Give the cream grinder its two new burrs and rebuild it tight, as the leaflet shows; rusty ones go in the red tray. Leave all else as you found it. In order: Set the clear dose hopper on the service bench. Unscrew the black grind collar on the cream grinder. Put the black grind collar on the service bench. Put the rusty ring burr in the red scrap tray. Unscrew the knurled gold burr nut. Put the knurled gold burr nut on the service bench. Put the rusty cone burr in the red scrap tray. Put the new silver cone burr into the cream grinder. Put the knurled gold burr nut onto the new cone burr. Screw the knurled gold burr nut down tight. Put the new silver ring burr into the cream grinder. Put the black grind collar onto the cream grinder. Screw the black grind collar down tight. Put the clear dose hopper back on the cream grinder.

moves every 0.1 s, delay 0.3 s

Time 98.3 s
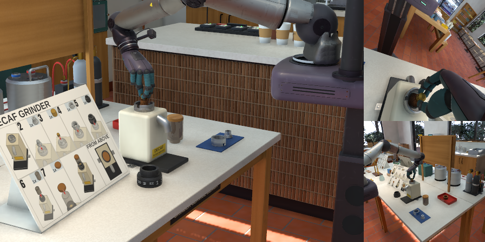C518 R468615680500600500565500424012t514532624i524559626m507559625r490542556l478542551e508533644

R501499502500433499500e512500445
R501500501500433499500e518508433
R501499501501432499500t504515495m499493497r500501499e524518424
R501499501501432499500e530519425
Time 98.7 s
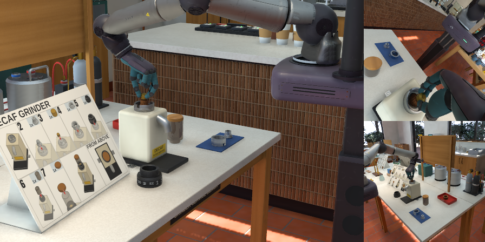C518 R469615680499600500600501492012t514532624i524559626m507559625r490542556l478542551e509535631

R500498501501432500500e534510434
R500498501501433500500
R501498501501433500500
R501498501501435500500
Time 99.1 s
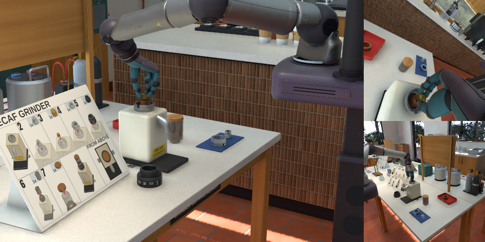C518 R469616680500600499575501566011t515532624i524559626m506558625r490543556l478542551e516538608

R501498501501446500500e519455498
R501498500501461501500e512467503
R501497500502478501500
R501495500
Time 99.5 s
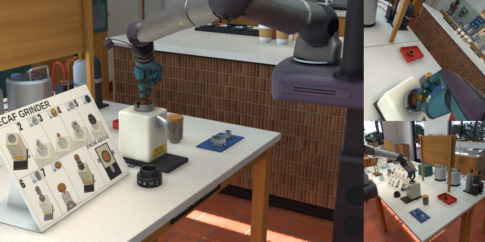C518 R469616681500600499506501600012t515532624i524559626m506558625r490543556l478542551e527531595

Rt501515495m500495498
hold
hold
hold
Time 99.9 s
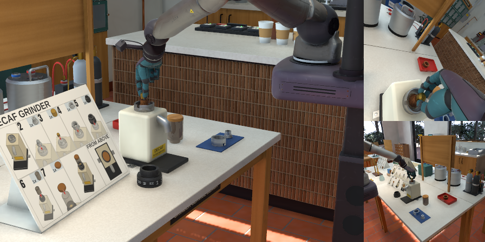C518 R469615681500600500471500596011t516532624i524559626m506558625r490543556l478542551e530522595

R502495501
R502491501499502500500
R506486503499511500500
R512485505500522500500
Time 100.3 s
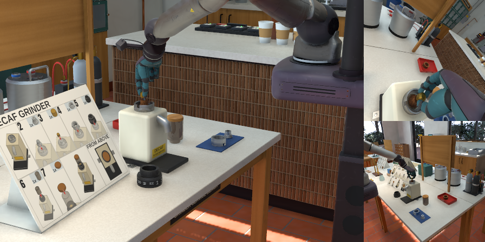C518 R469614681500600501471499596011t516532624i524559626m506558625r490543556l478542551e531522595

R520489509500538500500
R526493511500550500500
R530497514500558500500
R532499515500562500500
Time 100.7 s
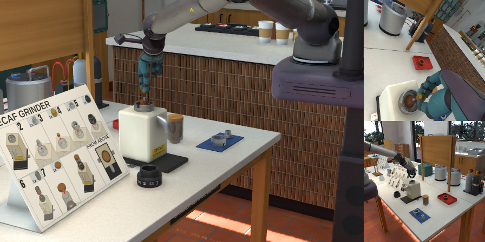C518 R471610682500600500486500599011t515532624i524559626m506558625r490543556l478542551e531523594

R533500515500563500500
R533501515500564500500
R533503515500564499500t500514496
R532506515500564499500
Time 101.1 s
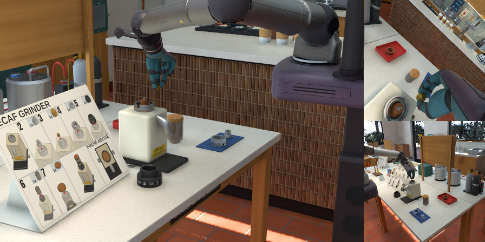C518 R480609686499600500551500586011t515532624i524559626m506558625r490543556l478542551e526536594

R531510514499564500500
R530513513499563500500
R527517511499563500500e480500555
R523521510499563500500e485485561
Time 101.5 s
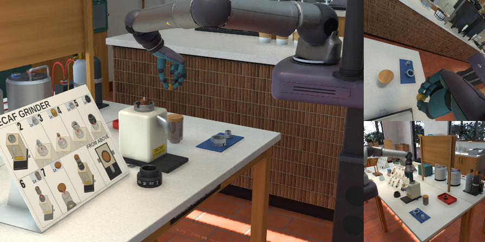C518 R491611691500600501596500528011t515532624i524559626m506558625r490543556l478542551e516541607

R519526508499564501500e490474566
R515528506499564501500e494478561
R511530504500564501500
R508531503500563500500
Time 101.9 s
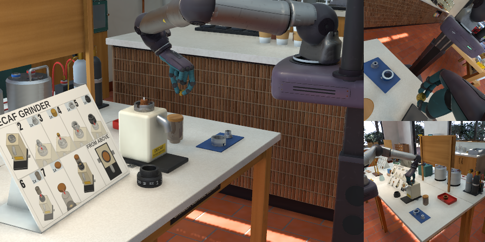C518 R499617694500600501590500456011t515532624i524559626m506558625r490543556l478542551e509541625

R506532502500563501500
R505533502500563501500
R504533501500563501500
R503533501500563501500
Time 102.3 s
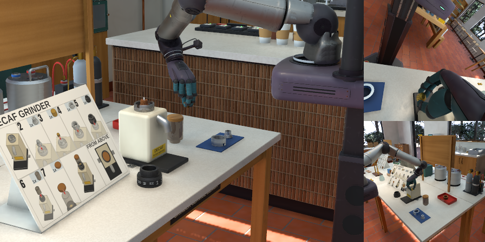C518 R502628695501600501535500406011t515532624i524559626m506558625r490543556l478542551e507536643

R502533501500563501500e500502511
R501533501501563501500e500502506
R502534500501563501500e499502499
R502534500501563500500e500501498
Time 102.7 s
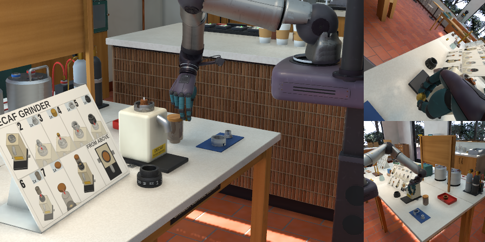C518 R503639696501600500462500407011t515532624i524559626m506558625r490543556l478542551e507537651

R503533500501560500500e499503493
R503532500501554500500
R503526500501541500500
R503520500501527500500
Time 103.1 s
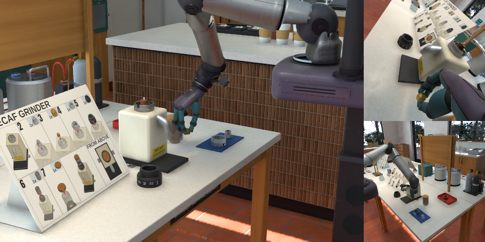C518 R503651696500600499409500458011t515532624i524559626m506558625r490543556l478542551e507538653

R502511500501514500500
R502505500
hold
hold
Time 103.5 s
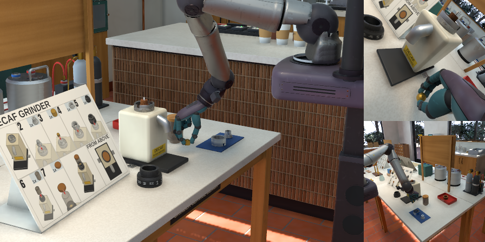C518 R503660696500600499400500503011t515532624i524559626m506558625r490543556l478542551e507539651

hold
R501504500
R501508500
R501514501
R501516501
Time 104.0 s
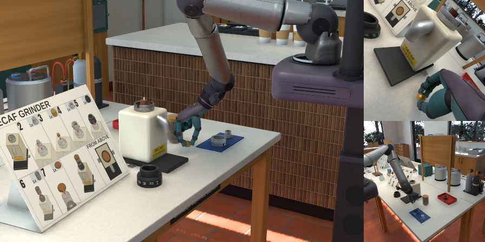C518 R503660696500600500400500506011t515532624i524559626m506558625r490543556l478542551e507540651

R501514501
R501510500t502510497i499494498m500496498
R502505500500499500500t501504499i500498499m500498499e499508498
Rt500499500i500501500m500501500
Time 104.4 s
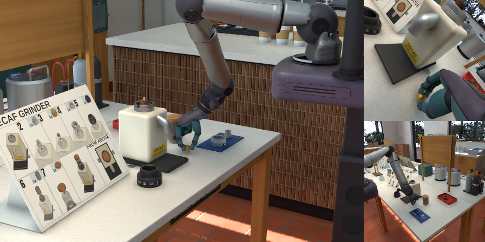C518 R503665696500600500400500506011t515532624i524559626m506558625r490543556l478542551e506543652

R501500500t500497500i500503500m500503500
Rt500495500i499505500m500505500
Rt500490500i500511500m500511500r500498504l501498502
Rt500494500i500508500m500509500l501497503
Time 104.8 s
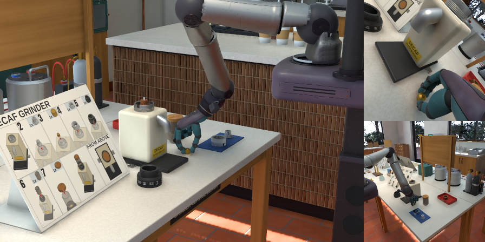C518 R503667696500600500400500505014t515531624i524561626m506559625r490543556l478542551e506546652

Ri500504500m500505500r500498507l500498506
hold
R501496501r500500504l500500503
R501489500t500501500r500500502l501500502
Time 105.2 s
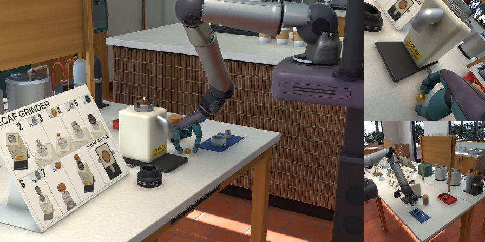C518 R503667696500600500400500505032t515523624i524570626m506570625r490541559l479539554e506546651

R501475500500499500500t500499500i500501499m500501500r500500502
R501458500r500500502l500500502
R501441501500498500500i500501500l500500501e511447487
R501428500500497500500e518436484
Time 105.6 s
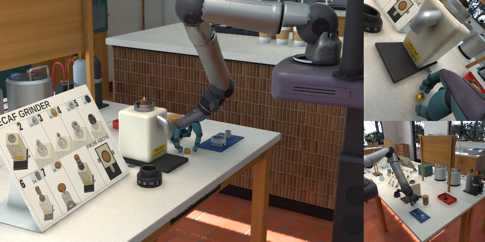C518 R503665696500600500400500505032t515523624i524570626m506570625r490540564l479539558e506545651

R499420499500495500500e526429481
R496417498500495500500e534426480
R488421495500495500500e539431476
R477428489500495500500e541440473
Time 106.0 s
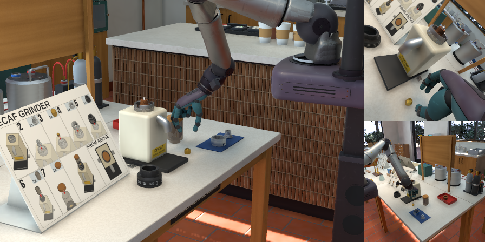C518 R503645696500600500400500502034t515522624i524571625m506571625r490540566l479539559e509529648

R462442483500494500500e536456471
R446458476500494500500e526474471
R437476472500495500500e512492475
R434490471500495500500e501505479
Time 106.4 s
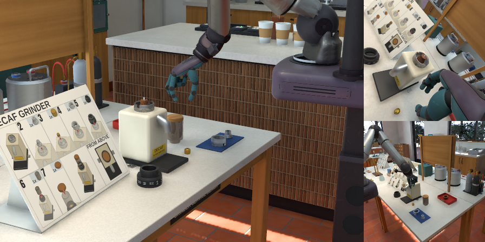C518 R498619693500600500400500496034t515522624i524571625m506571625r490540566l479539559e521505640

R445500474500496500500e494511485
R461505482
R479505490
R492503496
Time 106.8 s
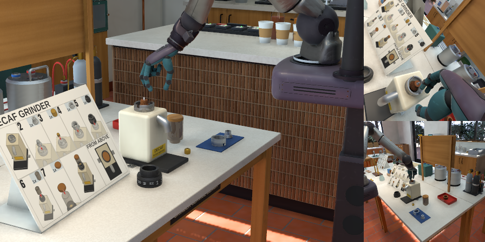C518 R476611684500600500401500489034t515522624i524571625m506571625r490540566l479539559e528500631

hold
hold
hold
R501504501t501503500i500498500m500499500
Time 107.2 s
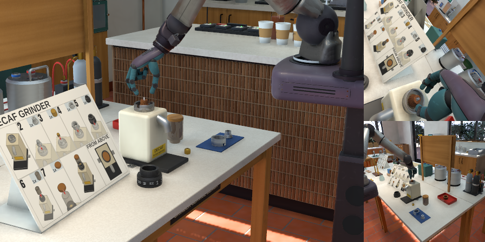C518 R469612680500600500401500488034t515522624i524571625m506571625r490540566l479539559e526503628

R502508501t501507499i499496499m500497499r500500498l500500498
R502514502t500502500i500498500m500499500r499500500l501500500
R502517502t500505499i500497499m500497499r500500499l500500499
R501516501t500498501i500501501m500500501r500500501l500500501
R501512501t500502501i500496501m500497501
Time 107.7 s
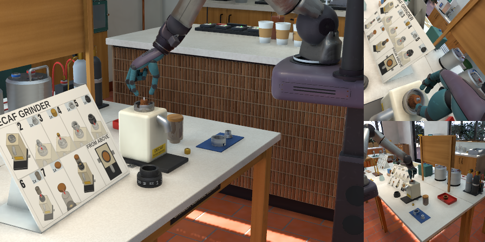C518 R468614680500600500401500488030t515525624i524569625m506570625r490540566l479539559e525503629

R502507500500499500500t500502501m500497501
Rt500505500i500493500m500495500
Rt500505500i500493500m500495500
R501500501500499500500t500505500i500493500m500495500
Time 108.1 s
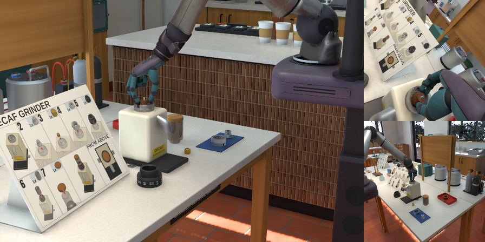C518 R468619681500600500401500488027t515527624i524568626m506568625r490540566l478539559e522507630

Rt500500499i500498499m500495500
Rt500504498i499495498m500498499
Rt501510497i499494498m500498498r500500498l501500499
Rt501513497i499493498m500497498r500500497l501500497
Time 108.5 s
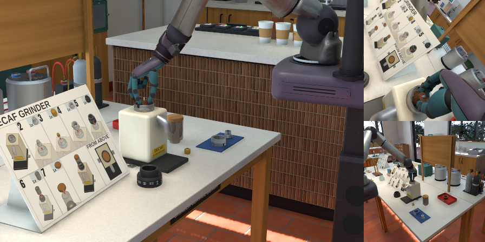C518 R469620681500600500401500487017t515530625i524561627m506562626r490540566l478539559e522507630

hold
Rm500496498r500500497l501500497
R501497500i498492498r500500497
R501492500l501500498
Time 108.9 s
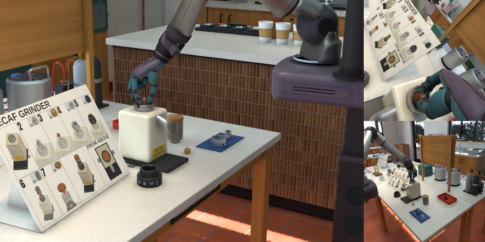C518 R469620681500600500401501486015t515531624i524561626m506562625r490540564l479539557e521508630

R501484500r500500497l500500498
R502475501l500500498e511486496
R501468503500501501500t501512496r500501497l500501498e514483496
R501466508500502500500m500495498e514484498
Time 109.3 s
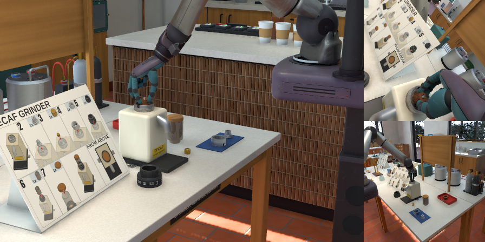C518 R468619681500600500401501487015t515531624i524560626m506562625r490540561l480539555e522507630

R500472521500506500500
R499483539500510500500t501512497i498492497r499501499l500501499
R497498557500515500500
R496511569500519500500
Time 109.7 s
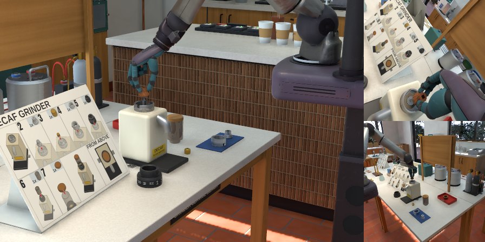C518 R468609682500600500401500488015t515531624i524560626m506562625r491541558l479540552e526502629

R496522573500521500500r500501499l500501499e472532535
R497529573500521501500e472538537
R497533571500521501500
R497536569500521501500
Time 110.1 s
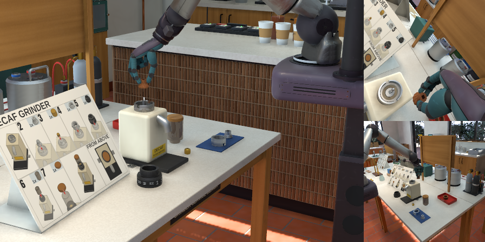C518 R467609701501600500400501506015t515531624i524560626m506561625r490542557l479541552e523504636

R497537568501521500500
R497537567501521501500
R496538567501521501500
R496538567501521501500
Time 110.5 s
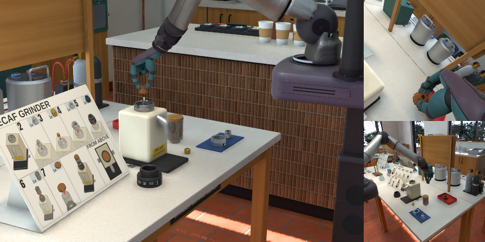C518 R465620725501600499405501530015t515531624i524560626m506561625r490542556l478542551e514517649

R496539567501521501500e495553542
R496539566501521501500e499556541
R496539564501520501500e504558542
R496537560501519501500e508560541
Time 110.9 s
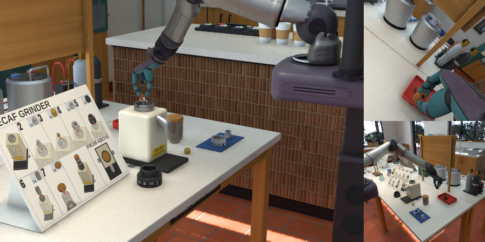C518 R464633748501600500415501553015t515531624i524560626m506561625r490542556l478542551e510532664

R497533549501515501500
R498526534501511501500
R499516519
R499507508501503501500
